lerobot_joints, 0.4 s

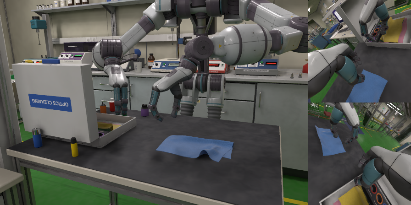R joints 50 36 -45 98 49 -65 5, 721 -125 122, 1 -1 -100, 81 59 0, 40, tips 21 28 153, 30 88 155, 6 88 155. L joints 71 40 -75 95 57 -50 16, 729 68 120, 1 0 -100, -76 65 -1, 40, tips 21 -28 153, 30 -88 154, 6 -88 154. Torso joints 552. Base. Camera 1510 387 377, -88 -41 -25, -42 91 -3
{"right_j1.pos": 50.2, "right_j2.pos": 36.3, "right_j3.pos": -44.9, "right_j4.pos": 97.8, "right_j5.pos": 48.5, "right_j6.pos": -65.3, "right_j7.pos": 5.2, "right_grip.pos": 34, "right_thumb_x.pos": 21.3, "right_thumb_y.pos": 28.1, "right_thumb_z.pos": 153.2, "right_index_x.pos": 30.1, "right_index_y.pos": 88.3, "right_index_z.pos": 154.8, "right_middle_x.pos": 5.8, "right_middle_y.pos": 88.4, "right_middle_z.pos": 154.7, "left_j1.pos": 70.9, "left_j2.pos": 39.9, "left_j3.pos": -75.4, "left_j4.pos": 95.1, "left_j5.pos": 57.2, "left_j6.pos": -50.2, "left_j7.pos": 15.9, "left_grip.pos": 33, "left_thumb_x.pos": 21.2, "left_thumb_y.pos": -28.3, "left_thumb_z.pos": 152.8, "left_index_x.pos": 29.8, "left_index_y.pos": -88.2, "left_index_z.pos": 154.5, "left_middle_x.pos": 6.0, "left_middle_y.pos": -88.4, "left_middle_z.pos": 154.3, "t1.pos": 552.0, "forward.pos": 0.0, "left.pos": 0.0, "turn_left.pos": 0.0}

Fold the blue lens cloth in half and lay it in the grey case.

{"right_j1.pos": 55.2, "right_j2.pos": 30.0, "right_j3.pos": -48.9, "right_j4.pos": 91.0, "right_j5.pos": 57.7, "right_j6.pos": -64.8, "right_j7.pos": -11.5, "right_grip.pos": 33, "right_thumb_x.pos": 21.2, "right_thumb_y.pos": 27.9, "right_thumb_z.pos": 153.2, "right_index_x.pos": 30.1, "right_index_y.pos": 88.4, "right_index_z.pos": 154.8, "right_middle_x.pos": 5.8, "right_middle_y.pos": 88.6, "right_middle_z.pos": 154.8, "left_j1.pos": 72.8, "left_j2.pos": 44.1, "left_j3.pos": -75.8, "left_j4.pos": 87.6, "left_j5.pos": 82.6, "left_j6.pos": -47.6, "left_j7.pos": -20.8, "left_grip.pos": 33, "left_thumb_x.pos": 21.3, "left_thumb_y.pos": -28.0, "left_thumb_z.pos": 152.9, "left_index_x.pos": 29.7, "left_index_y.pos": -88.2, "left_index_z.pos": 154.4, "left_middle_x.pos": 6.0, "left_middle_y.pos": -88.4, "left_middle_z.pos": 154.3, "t1.pos": 551.4, "forward.pos": 0.0, "left.pos": 0.1, "turn_left.pos": 0.0}
